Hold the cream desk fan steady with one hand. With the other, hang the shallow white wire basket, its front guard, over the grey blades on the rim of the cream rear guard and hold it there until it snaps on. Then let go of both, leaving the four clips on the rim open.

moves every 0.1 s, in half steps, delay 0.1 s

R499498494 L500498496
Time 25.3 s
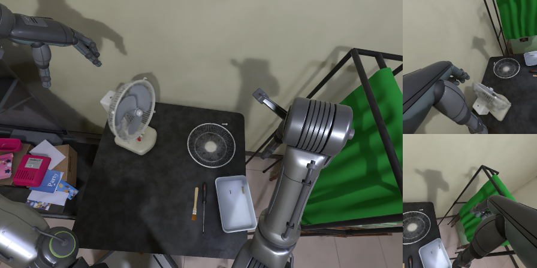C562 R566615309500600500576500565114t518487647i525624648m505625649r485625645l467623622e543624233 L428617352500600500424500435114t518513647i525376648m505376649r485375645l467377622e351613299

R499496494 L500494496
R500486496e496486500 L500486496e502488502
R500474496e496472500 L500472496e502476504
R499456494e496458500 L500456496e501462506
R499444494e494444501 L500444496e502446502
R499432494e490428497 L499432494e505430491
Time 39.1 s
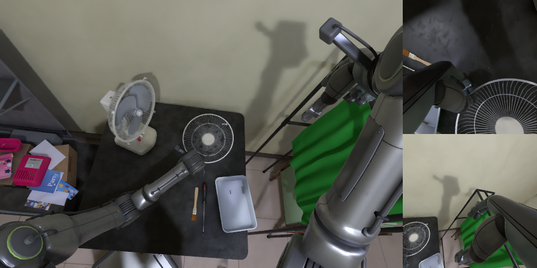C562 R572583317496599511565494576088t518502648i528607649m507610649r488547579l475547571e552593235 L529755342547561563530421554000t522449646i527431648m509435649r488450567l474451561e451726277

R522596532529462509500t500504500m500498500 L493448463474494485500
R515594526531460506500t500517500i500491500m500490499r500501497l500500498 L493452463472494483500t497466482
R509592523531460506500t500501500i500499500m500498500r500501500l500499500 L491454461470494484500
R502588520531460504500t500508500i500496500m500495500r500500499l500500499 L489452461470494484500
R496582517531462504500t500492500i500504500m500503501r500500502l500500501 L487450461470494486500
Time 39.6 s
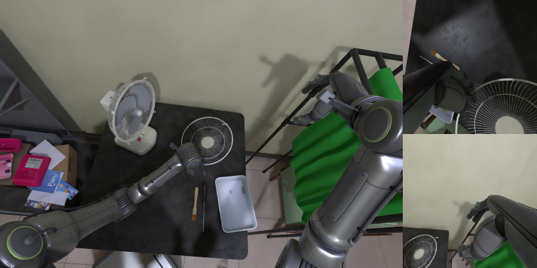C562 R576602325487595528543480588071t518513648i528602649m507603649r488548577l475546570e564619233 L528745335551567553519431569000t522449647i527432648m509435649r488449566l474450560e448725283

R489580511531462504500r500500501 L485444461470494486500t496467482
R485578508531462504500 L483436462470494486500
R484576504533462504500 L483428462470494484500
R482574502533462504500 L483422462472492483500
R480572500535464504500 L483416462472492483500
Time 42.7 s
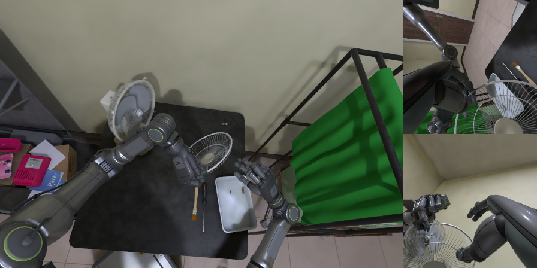C562 R557687310426521564484402513080t518507648i528604649m507605650r488548579l474547571e557696207 L522693308568573512490493599000t519449647i527432647m508435648r488449566l474450560e431708315

R476506517505496505500t500503500m500498500
R470508522505496507500t500511500i500495500m500494499r500500497l501500498
R467510524505496507500t500501500i500499500m500499500r500499500l501500500
R465510524505496505500t500507500i500496500m500495499r500500499l500500499
R464506522502496504500t500496500i500501500m500501500r500500502l500500501
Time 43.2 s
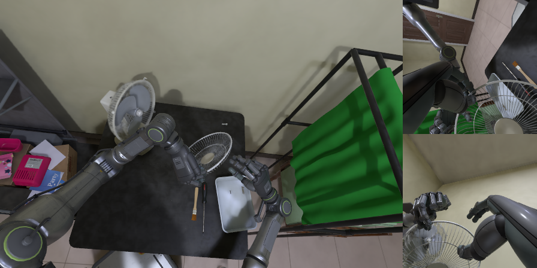C562 R552689315423516562488401510071t518512649i528601649m507601649r488547578l475547570e555692212 L522693308568573512490493599000t519449647i527432647m508435648r488449566l474450560e431708315

R466504520t500499500i500499500m500498500
R472502518t500501500i500496500m500496501r500500501
R475502513m500495500
Ri500496500
R490498499500500500500t500502500m500498500
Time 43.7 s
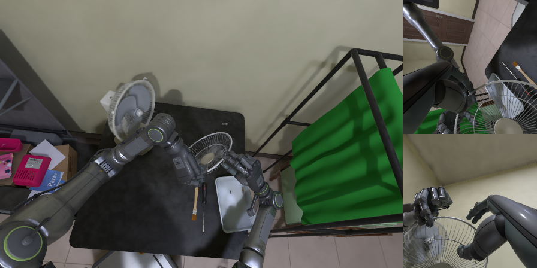C562 R546690319422514561489401509065t518514649i528597649m507596649r488548579l475547571e553687218 L522693308568573512490493599000t519449647i527432647m508435648r488449566l474450560e431708315

Rt500514498i500493499m500493498r500500497l500500498
R497496494t500501500i500499500m500501500r499500500l501500500
Rt500499500m500502500
Rr500500502l500500501
hold
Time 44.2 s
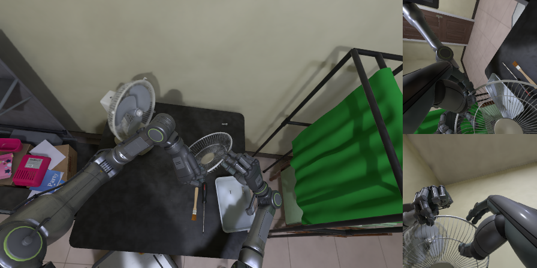C562 R546690320422514561489401509060t518517648i528595649m507595649r488548578l475547571e553686219 L522693308568573512490493599000t519449647i527432647m508435648r488449566l474450560e431708315

hold
R497494494502500502500t500501500i500499500m500499500
R499494494504500503500t500503500i500498500
Rt500506500i500495500m500495500
Ri500495500
R497496492t500505500i500495500m500495500
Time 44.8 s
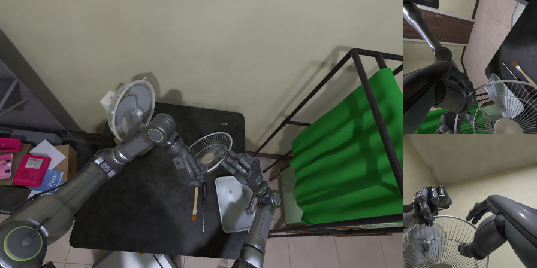C562 R546690320422512561491401507055t518520648i528592649m507593649r488548579l474547571e553683221 L522693308568573512490493599000t519449647i527432647m508435648r488449566l474450560e431708315

Rt500504500i500494500m500495500
Rt500499500i500499500m500495500
Rt500502499i500499499m501500500
Rt500507498i500498499m500500499r500500498l501500499
Rt500511498i500496499m500499499r500500496l501500497
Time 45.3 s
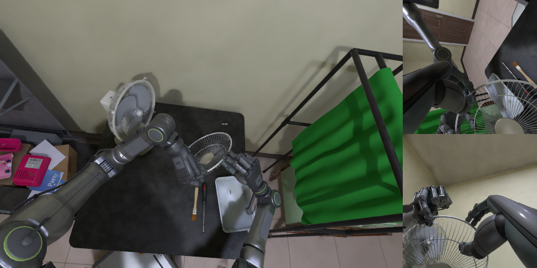C562 R546690320422512561491401507050t518522648i528589649m508589649r488548579l474547571e554683221 L522693308568573512490493599000t519449647i526432647m508435648r488449566l474450560e431708315

Rt500508499m499497499
Ri499494499m500496499r500500496l501501497 Lt493468483i499515494m498520487
Rm500495499r500500497l501501497
Rr500500497
Rr500500497l500500497 Li498513495
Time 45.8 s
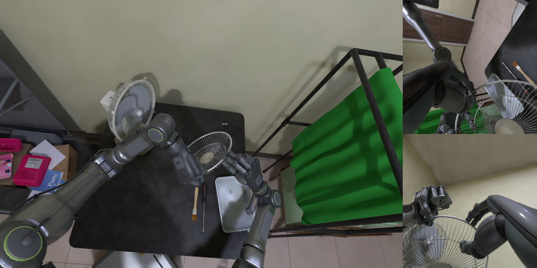C562 R546690320422512561491401507046t518525648i528588649m507589649r488548573l475547566e554683221 L522693308567573512490493599000t519449647i528432647m507436648r488449566l474450560e431708315

Ri500495500r500501497l500500497
hold
Rt501505500i500497500m500498500r500500498
Rt500502500i500499500m500499500r500499500l500500501
Rt500499500i500500499m500501500r500499502
Ri500501500r500500502
Rt500499500m500501500
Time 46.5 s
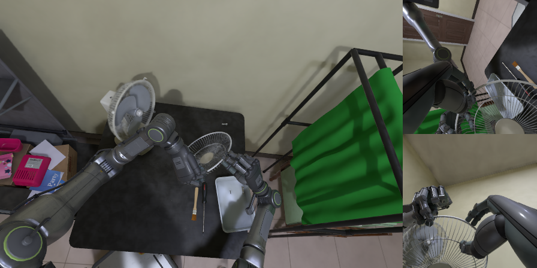C562 R546690320422512561491401508047t518524648i528589649m508589649r489547571l475548564e554683221 L522693308567573512490493599000t518449647i528432647m507436648r488449566l474450560e431708315

Rt500499500i500501500m500501500
Rt500496500i499503500m500503500
hold
hold
Rr500500501l500500501
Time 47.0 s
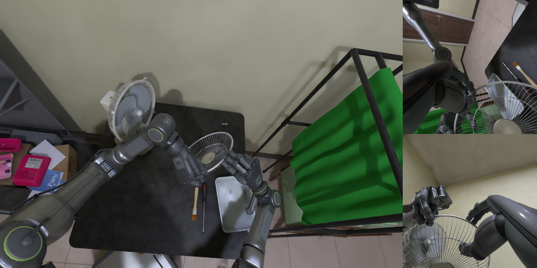C562 R546690320422512561491401507055t518520648i527592649m508593649r489548572l475548564e554683221 L522693308568573512490493599000t518449647i528432647m507436648r488449566l474450560e431708315

Rt500499500i501500500r500500502l500500502
R495496493502500502500r499501504l500500503
R493496493502500504500t500501500i501499500m500499500r499500506l501499506e511432539
R493496493502500504500t500505500i500495500m500495500e511428539
Rr500500503
Rt500499500i500499500m500495500l500500501
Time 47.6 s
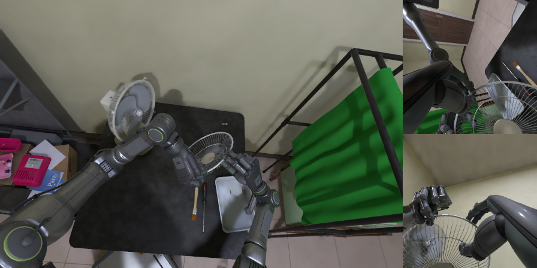C562 R546690320422510562493400506054t518520648i528591649m508592649r488548578l475547570e555676225 L522693308568573512490493599000t518449647i528432647m507436648r488449566l474450560e431708315

R497494488500500500500t501503500i500499500m500500499
R497494488t501508499i500498499m500499499r500500497l500500497
Rt501510499i500497499l501500497
Ri499496499m500496499r500500496
Ri499495500r500500496l501501497
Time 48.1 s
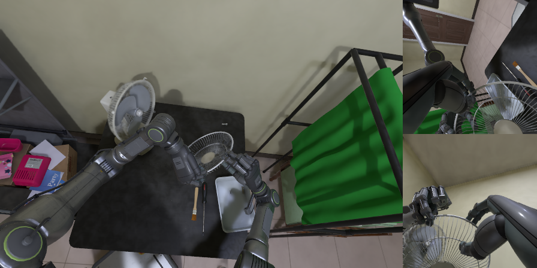C562 R546691320422509562493400506050t518522648i528590649m508590649r488548576l475547569e555672227 L522693308568573512490492599000t518449647i528432647m507436648r488449566l474450560e431708315

hold
Rr500500497l501501497
Rr500501497l500500497
hold
Rm500497500r500501497l500500497
Rt500506500i500497500 Lt495469483i498514494m499521486
Rt500502500i500499500m500499500r500500499l501500500
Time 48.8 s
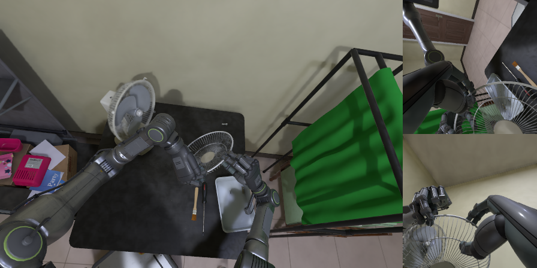C562 R546690320422510562493400506049t518523648i528589649m508589649r488549569l475548562e555672227 L522693308567573512490492599000t518449647i528432647m507436648r488449566l474450560e431708315

Rt500499500i500501500m500500499r500500502l500500502
Rm500501500
Rt500499500i500501500m500501500
Rt500499500i500501500m500502500
Rt500497500i500503500m500503500
hold
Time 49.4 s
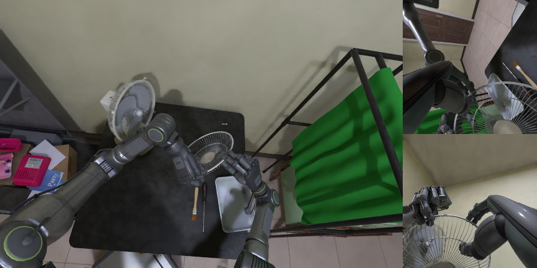C562 R546690320422510562493400506053t518521648i528591650m508592649r488549571l474548564e555672227 L522693308568573512490493599000t518450647i528433647m506436648r488449566l474450560e431708315

Rt500497500
Rt500499500m500499500
Rm500499500r500500502l500500502
R495494491m499500500r500498503l500499504e494546481 L497494494
R492492487m500501500r500498504l500499505e487582461 L495492489
R491488479r500499503l501499503e477612444 L492490485
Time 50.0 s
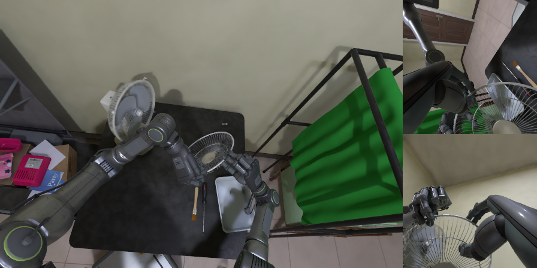C562 R546690320422509561493400506057t517518648i528593649m508593649r489548573l474547566e555673227 L522693308568573512490493599000t518450647i528433647m506436648r488449566l474450560e431708315

R490482469502502502500r500500502l501500502e473610441 L490488481
R490478465r500500502l501500502 L489486479
R488476465r500500502 L487482475
R488478465r500501502l500500501 L485482474
R488480469502500504500 L487484475
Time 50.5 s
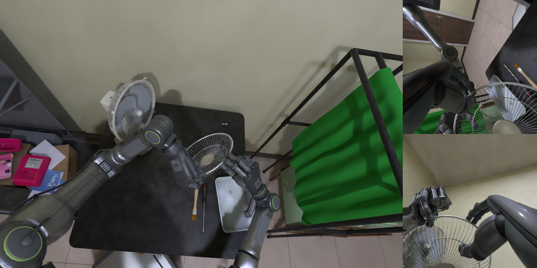C562 R544688316422509562493400506058t517518648i528593649m508594649r489547577l475546570e550694215 L520691305568573512490493599000t517450647i528433647m506436648r488449566l474450560e430708315

R493486477 L490488483
hold
hold
hold
hold
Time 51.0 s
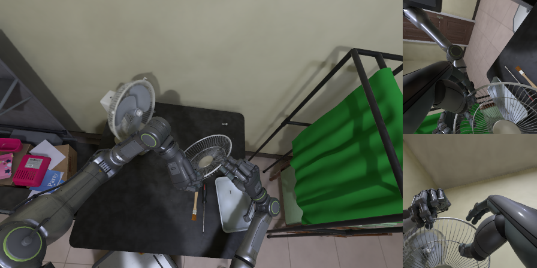C562 R543685313422508562494400505058t517518648i528593649m508594649r489548578l475546571e547700211 L519690302568573512490493599000t517450647i528433647m506436648r488449566l474450560e430708316

hold
hold
R497496492 L499496494
R497494492
hold
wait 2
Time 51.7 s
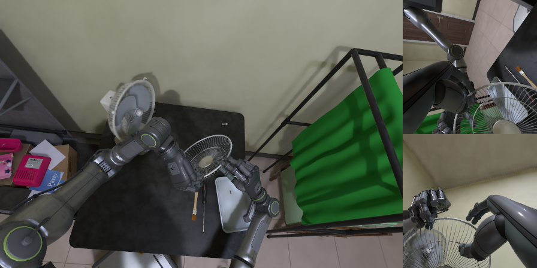C562 R543685313422508562494400505058t517518648i528593649m508594649r489548578l475546571e546700211 L519689302568573512490493599000t517450647i528433647m506436648r488449566l474450560e430708316

hold
R500500498500504498500
R502502500500506498500
hold
hold
hold
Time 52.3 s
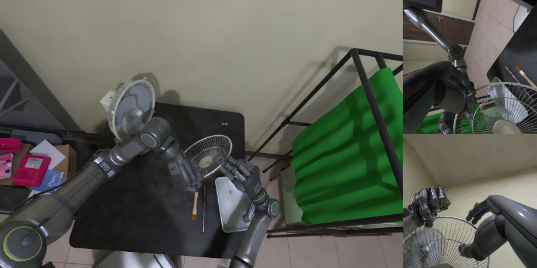C562 R543686313423508564494400505058t517518648i528593649m508594649r489548578l475546571e546701210 L519689302568573512490493599000t517450647i528433647m506436648r488449566l474450560e430708316

hold
Rt500504500i500496500m500497500
Rt500505500i500495500m500495500
Ri500494500
Rt500504500i500494500m500495500
Rt501500500i500499500m499500500
Rt501505499i500498499m500499499r499500499l500500499
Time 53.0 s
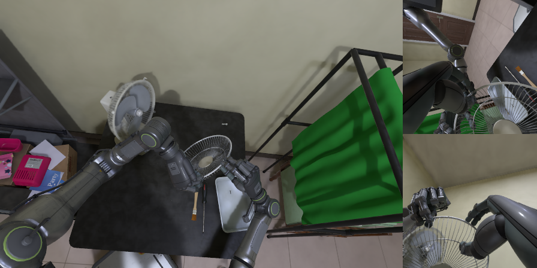C562 R544686313424508564494400505049t518522648i528588650m508589649r489548578l475546571e546701210 L519690302568573512490493599000t517450647i528433647m506436648r488449566l474450560e430708316

Rt501508499i500497499m500498499r500500496l501500497
hold
Ri500495499m500496499r500500496l501501497 Lt496468484i497514494m499521486
Rt500506499i499494499r500500497l501501497
Rm500495499r500500497
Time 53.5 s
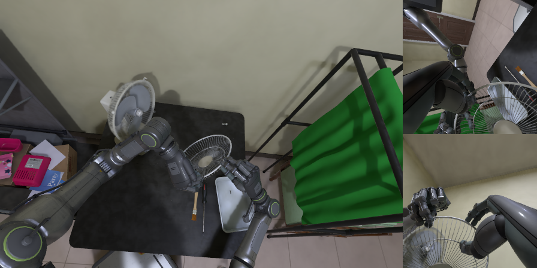C562 R544686313424509564494400506046t518524648i529588649m507588648r489548574l475547567e546701210 L519689302568573512490493599000t518450647i528433647m507436648r488449566l474450560e430708316

Rt500504500i499496500m500497500r500500497l500500497
Rt500502500i500498500m500498501r500501497l500500497
Rt500502500i500498500l500501498
Ri500497500r499501499l500501499
Rt500498500i500501500m500502500r499500502l500500501
Rt500491501i500508501m500507501r499500504l500500504
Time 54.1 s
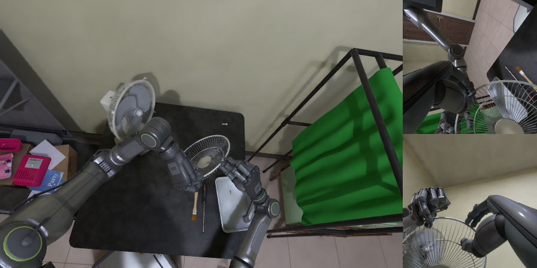C562 R544686313424508564494400505036t518530647i528583649m507584649r488548570l475548563e546701210 L519690302568573512490493599000t518450647i527433647m507436648r488449566l474450560e430708316

Rt500487501i500512500m500511500r500499504l500499504
Rt500488501i500511500l500499502
Rt500493500r500500502l500500502
Ri500502500m500502500r500500502l500500502
Rr500500503
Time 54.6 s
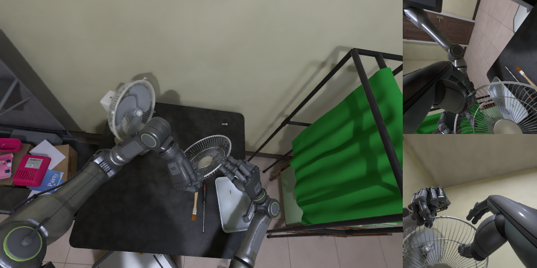C562 R544686313424508564494400505061t518516648i528596649m507595649r488548575l474547568e546701210 L519689302568573512490493599000t517450647i527433647m507436648r488449566l474450560e430708316

R500496496502500500500l501500502
R498498498502500502500r500500502
R496500498505500505500r500500502l501500501
R494504501507500507500l500499501
R494504501507500507500
hold
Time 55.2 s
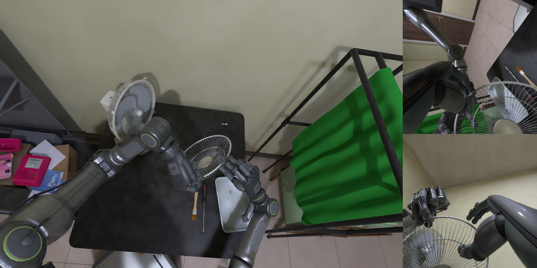C562 R543686313423506564496400503062t518516648i528596649m507596649r488547578l475547570e546700211 L519689302568573512490493599000t517450647i527433647m507436648r488449566l474450560e430708316

hold
hold
hold
Rt500502500i500498500m500499500
Rt500505500i500495500m500495500
hold
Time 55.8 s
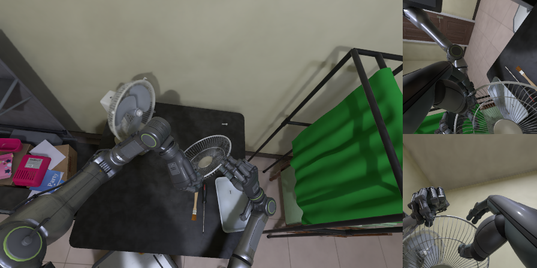C562 R543686314423503564498400502061t518516648i528595649m507595649r488547579l474546571e546700212 L519689302568573512490493599000t517450647i527433647m507436648r488449566l474450560e430708316

Rt500505500i500495500m500495500
Rt500499500i500495500m500495500
Ri500495500m500501500
Rt500503500i500499500m500499500r500501499
Rt500509499m500499499r500500497l501501497
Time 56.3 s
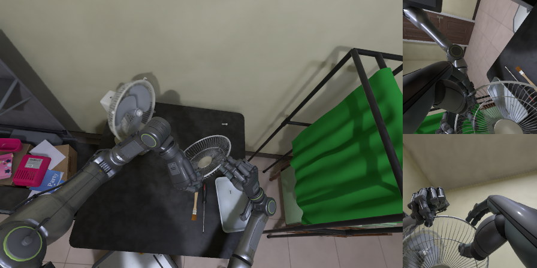C562 R543686314423503564498400502054t518518648i528589649m507590649r488547579l474546571e546700212 L519690302568573512490493599000t517450647i527433647m507436648r488449566l474450560e430708316

Rm500497499r500500496
Ri500497499m500496499l501501497
Ri500495499r500500496l501501497
Rm500495499
Rr500500497l500500497
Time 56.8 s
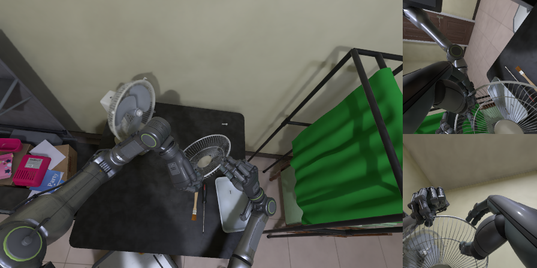C562 R543686314423503564498400502050t518522648i528589649m507590649r488548573l475548566e546700212 L519689302568573512490493599000t517450647i527433647m507436648r488449566l474450560e430708316

Rr500501497l500500497
hold
Lt495475488i498511496m498518488
Rt501506500m500497500r499501498l500501499 Lt495481492i499508498m499514491r500499499
Lt496487495i500504499m499509494
Lt497491497i500501500m498506497
Rt500505499i500497500m500496499r500502499 Lt498493497i501500500m499503498
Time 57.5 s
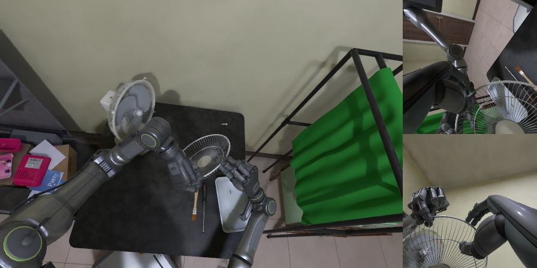C562 R543686314423503564498400502045t518524648i528587649m507588649r488549569l474549562e546700212 L519689302568573512490493599000t517451647i527433647m508437648r488448566l474450560e430708316

Rt500504499i500497500 Lt498494498i500499500m499502499
Rt500504499m500497499 Lt499496498m500501499r499500500
Rt500503500i500498500m500498500 Lt499496499m500500501
Ri500498500m500498500 Lt498497499i500501500m500499501r500501501l501500501
Rt500502500i500498500 Li500501500m500498501r500501502l501501502
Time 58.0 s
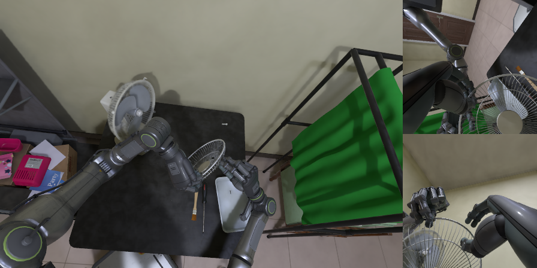C562 R543686314423503564498400502035t519530647i528583649m507583648r488551568l474549562e546700212 L519689302568573512490493599003t519453648i528429648m508436647r488448566l474450560e430708316

Rt500503500i500498500m500498500 Lt498496499r500501503l501501503
Ri500498500m500498500 Lm500500499r500501503
Ri500498500m500498500 Lt498496499l501501502
Rt500502500i500498500m500498500 Lm500501500
Rt500502500i500498500m500498500 Li500501500r500501501l500500501
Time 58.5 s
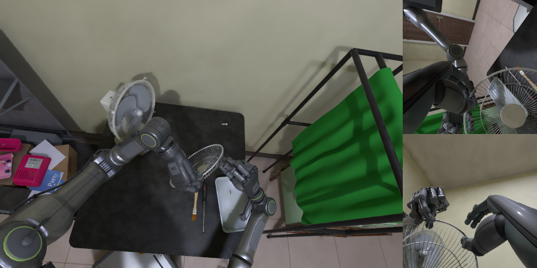C562 R543686314423503564498400502029t519533647i528580649m507580648r488551568l474549562e546700212 L519689302568573512490493599006t519455649i528428649m507435648r488450570l474451563e430708316

Rt500502500i500498500m500498500 Ll500500501
Rt500502500i500498500m500498500 Lr500501501
Rt500502499i500498500m500498500 Ll501500501
Rt500503499i500498500m500498500 Lr500500501
Ri500498500m500498500
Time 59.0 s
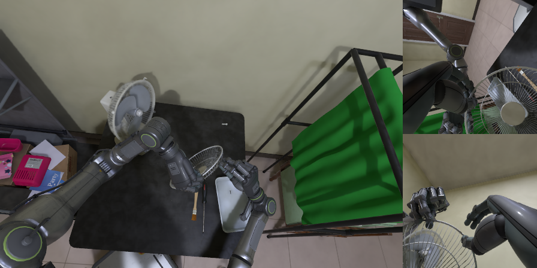C562 R543686314423503564498400502023t519536647i528577649m507577648r488551568l474549562e546700212 L519689302568573512490492599006t519455649i528427649m507435649r488451571l474452564e430708316

hold
Rm500499500
Rt500501500i500499500m500499500
Lt500496499i500502500
Rt499495502i500502501m500502501r500499503l501499502 Lt501498499i500501500m500501500
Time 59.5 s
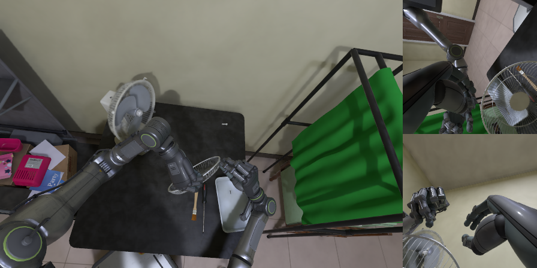C562 R543686314423503564498400502019t519538646i528575649m507575648r488551568l474549562e546700212 L519689302568572512490492599002t517451648i528428649m507435649r488451572l475452565e430708316

Rt499498502i500499501m500499501r500497511l501497509 Lt501501501m500501501r500501507l500502506
Rt499500501i500497500m500497501 Lt500499501i500504501m500504501
Rt500504500i500495500r500499507l500499506 Lt500499501i500504500
Rt500505500i500494500m500495500 Li500505500
Rt500504500m500495500 Li500506499
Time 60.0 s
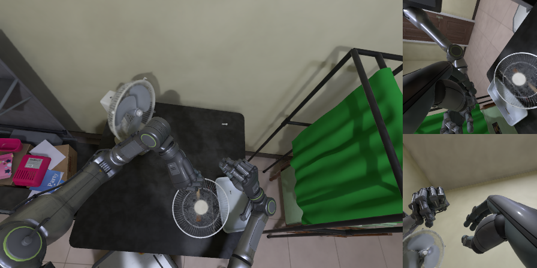C562 R543686314423503564498400502018t518537648i528572649m507573649r488548579l475546571e546699212 L519689302568572512490492599000t518451648i528432650m508438650r488452578l474454571e430708316

Rt500504500i500494500m500495500 Li500505500m500501499
Rt500504500i500494500m500495500 Li500505500
Rt500504500i500494500m500495500 Lt501489496i499503498m499505497r500500499l501499499
Rt500504500i500495500m500495500 Lt502480492i498506496m499510495r500500497l501499497
Rt500504500m500495500 Lt501487495i499503498m499507497r500500496
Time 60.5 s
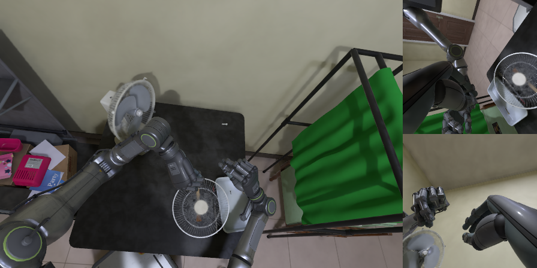C562 R543686314423503564498400502003t518544648i528564650m507566649r488548579l475546571e546699212 L519689302568572512490492599000t518450648i528438649m507438649r488452578l474454571e430708316

Rt500504500 Lt501492498i499502500m500505498l501499497
Rt499504500 Lt500496499i500500501m500503499r500500497
Rt500501499i500498499 Lt500505501i501490503m500497500r500501500
Rt500505498i499496498m500497498r500500498l500500498 Lt500525504i504471505m500486503r500504516l502504506
Rt500506498m500496498r500500496l501500497 Lt498547502i500453502m500463504r498487552l502503532
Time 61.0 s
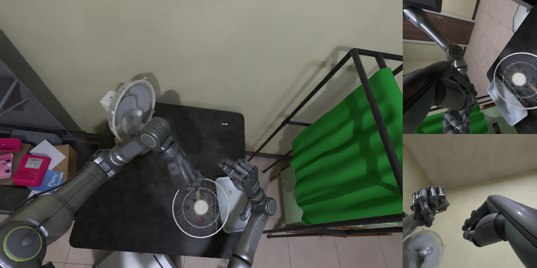C562 R543686314423503564498400502000t518548648i528561650m507561649r488548579l475546571e546700212 L519689302568572512490492599000t518449648i528435650m507438650r488452574l475452567e430708316

Lt500555499i497459499m498449502r494446568l498476558
Rr500500496l501501497 Lt501537497i497468495m497453497r496429552l490432552
Rr500500497l501501497 Lt501521497i496482496r499436520l487428526
Rr500500497 Lt500510498m499488497l494450498
Rr500501497l500500497 Lm500495499r501486498l499480492
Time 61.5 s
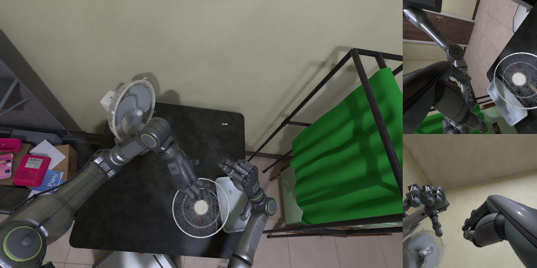C562 R543686314423503564498400502000t518549648i528560649m508560649r488548574l475547567e546700212 L519689302568573512490492599109t518506649i527379650m505380650r484389647l468398631e430708316

R499494494500500498500t500504498i500498499m500499499r500500498 L500500496498496500500t500497500i500502500m500501499r500500499l502502501
R505478487495502495500t500492501i501510502m500510502r499500500l501500500 L497508492492486497500t500491500i500505500m500505499r500506499
R510460481491504489500t500473502i503528503m501524502r500499503l500500502 L495516489485474496500t500489501i500508500m500509500r500511500l500505502
R515444474486506486500t500466502i501538501m501536502r500498504l500499506 L492520487479464492500t500495500i500506499m500510500r500505500
R518434470484506484500t500468499i500526499m500527499r500500506 L490522485475458491500t500495500i500504498m500506500r500505500
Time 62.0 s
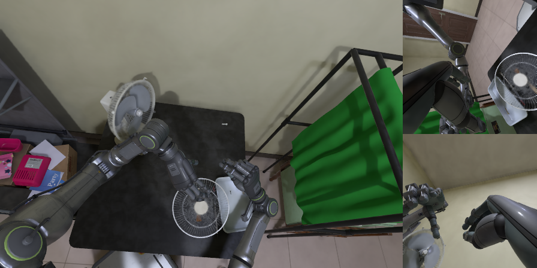C562 R544684313424506565495400504011t518541648i529570651m508569650r488548572l475547565e546701210 L518691301568572514484496599102t518503648i525385651m505381649r485384645l468389628e428709314

R520428467482506482500i498518497m499520498l500499504 L489522489473458491500i500499499m500505500r500504500
R524422467479508480500t500491499 L487522492473458489500i500501499m500503500
R524418465479508480500t500497500 L485520494471458489500t500496500i500502500m500502500
R524416465479508478500m500502500r500500501 L483518494471460489500t500489501i500507500m500503500
R524414463479508478500 L481518496471460489500t500501500i500501500m500501500
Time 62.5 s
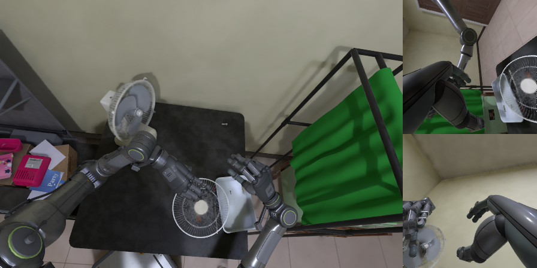C562 R548671308429525566483403518075t518509648i528602649m507601649r488548578l474546571e549705204 L516695300567572520457515589090t518498648i525390649m505390649r485390645l468392629e415717306

R524412465479508478500 L480518498471460489500i500499500
R524414465479508478500 L478518503471460489500
R524416465479508478500 L476516505468460488500
R522420467479508480500 L473518507468462488500
R520424469479508480500 L471518508468462488500
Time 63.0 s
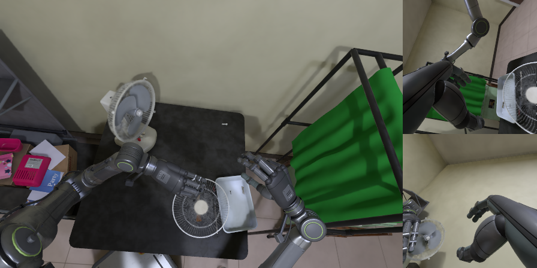C562 R554656301438545564470411533075t518509648i528602649m508602649r488547579l474546571e560699201 L512699301566572523437536569090t518498648i525391649m505391649r485390645l468392629e401722296

R519432472482506482500 L467520510468462488500
R517440474484506484500 L465520512468462488500
R515448478488504487500 L461522515469462490500
R512458482491504489500 L458524515469462490500
R506472487 L454526518469462490500
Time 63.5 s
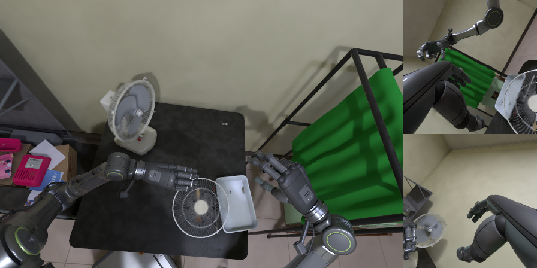C562 R558644296447560560461420545075t518509648i528602649m508602649r488547579l474546571e570690201 L506703303565572523426554540090t518498648i525391649m505391649r485390645l468392629e385724285

L450528518468462488500
L444530519468462488500
L438534518467462490500
L432536518467462490500
L433536516469464492500
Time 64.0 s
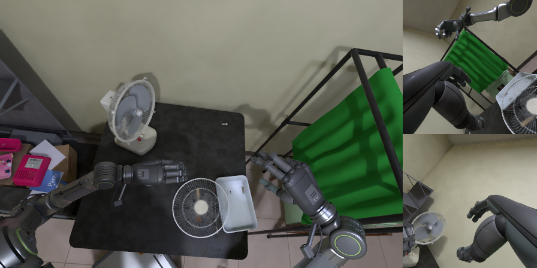C562 R559641295450563559459422548075t518509648i528602649m508602649r488547579l474546571e573687202 L496709307565572524425565506090t518498648i525391649m505391649r485390645l468392629e370723273

L451526510479474494500
hold
hold
hold
hold
